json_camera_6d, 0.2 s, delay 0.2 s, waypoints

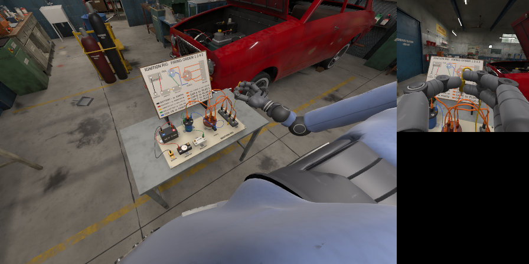R 219 -251 736, -64 -64 43, 77 -51 39, 1, tips 0 -14 159, 15 8 160, -15 11 161. Base. Camera 1723, 0 -61 -79
{"arm": {"position": [0.219, -0.251, 0.736], "rotation": [0.028, -0.575, -0.818, 0.767, -0.512, 0.386], "gripper": 0.001, "thumb": [0.000, -0.014, 0.159], "index": [0.015, 0.008, 0.160], "middle": [-0.015, 0.011, 0.161]}, "base": [0.000, 0.000, 0.000]}

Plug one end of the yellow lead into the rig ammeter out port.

{"arm": {"position": [0.218, -0.251, 0.736], "rotation": [0.028, -0.575, -0.818, 0.767, -0.512, 0.386], "gripper": 0.000, "thumb": [0.000, 0.003, 0.148], "index": [0.015, -0.005, 0.152], "middle": [-0.015, -0.003, 0.153]}, "base": [0.000, 0.000, 0.000]}
